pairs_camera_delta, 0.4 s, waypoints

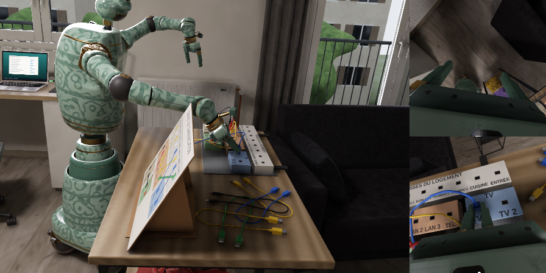R 122 46 1354, 63 72 30, 3 36 -93, 14. L -60 -423 2047, 14 85 50, 60 33 -73, 110. Base. Camera 582, 6 -93 -36

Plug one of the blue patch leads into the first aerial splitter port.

R: position x=+2 y=+13 z=+6 rotation rx=+0.1 ry=-0.4 rz=+0.6 grip=-13 | L: position x=+2 y=+1 z=+0 rotation rx=+0.0 ry=+0.0 rz=+0.1 | base forward=+0 left=+0 turn_left=+0.0
